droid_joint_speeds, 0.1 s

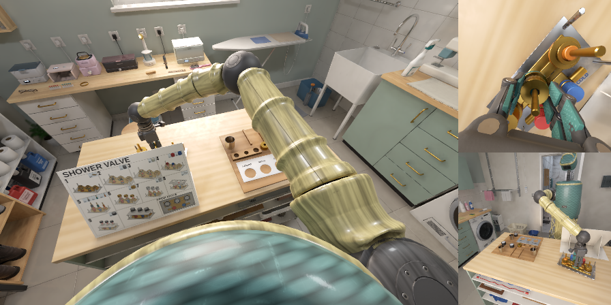R joints 99 0 57 73 -70 -62 -39, 801 178 927, -1 -1 -100, -97 -24 1, 46. Torso joints 770. Base. Head -16 50. Camera 125 -21 1614, 61 -17 -77, -27 -96 0

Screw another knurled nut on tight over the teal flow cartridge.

[0.13, -0.06, -0.20, 0.03, 0.24, 0.16, 1.95, 0.67, -0.003, 0.000, 0.000, 0.00, 0.00, 0.00]
